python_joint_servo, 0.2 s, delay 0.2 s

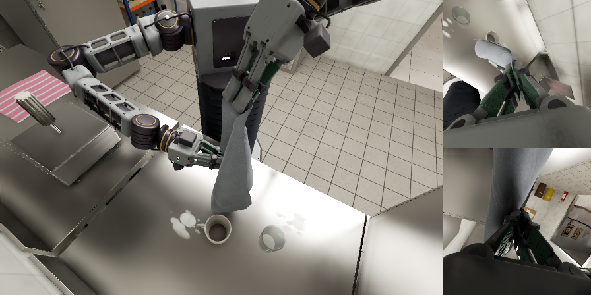R joints 64 78 -68 117 150 -21 106, 600 -182 259, 53 83 -15, -85 52 -9, 2. L joints 127 7 -96 63 131 -73 81, 593 -166 472, 16 -51 -84, 35 -77 54, 2. Torso joints 328. Camera 847 -264 705, -55 15 -82, 24 97 2
right.servo_j([1.121, 1.356, -1.194, 2.041, 2.624, -0.363, 1.850])
right.gripper.move(0.002)
left.servo_j([2.208, 0.117, -1.679, 1.092, 2.290, -1.275, 1.420])
left.gripper.move(0.002)
torso.move(0.328)

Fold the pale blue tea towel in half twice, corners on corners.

right.servo_j([1.139, 1.361, -1.108, 1.922, 2.523, -0.582, 1.710])
right.gripper.move(0.000)
left.servo_j([2.190, 0.164, -1.659, 1.138, 2.402, -1.274, 1.508])
left.gripper.move(0.000)
